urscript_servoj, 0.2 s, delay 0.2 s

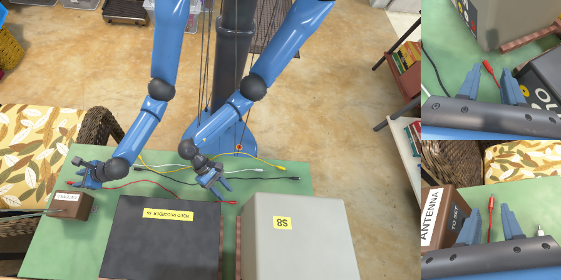R joints 21 22 64 126 69 79, 540 -575 57, 3 -82 -57, -100 -4 0, 36. L joints -46 32 47 -54 -90 -78, 566 -23 56, 51 64 -58, 78 -63 0, 36. Torso joints 700. Base. Camera 768 -112 872, -46 3 -89, -3 100 5
servoj([0.3724, 0.3899, 1.1142, 2.2028, 1.1964, 1.3839]) # right
rq_move(159) # right
servoj([-0.7976, 0.5653, 0.8267, -0.9465, -1.5631, -1.3574]) # left
rq_move(157) # left
set_torso([0.700])
set_base([0.000, 0.000, 0.0000])

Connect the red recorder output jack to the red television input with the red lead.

servoj([0.4342, 0.3488, 1.1340, 2.2440, 1.0139, 1.2566]) # right
rq_move(198) # right
servoj([-0.7745, 0.6119, 0.7012, -0.9535, -1.4990, -1.3066]) # left
rq_move(184) # left
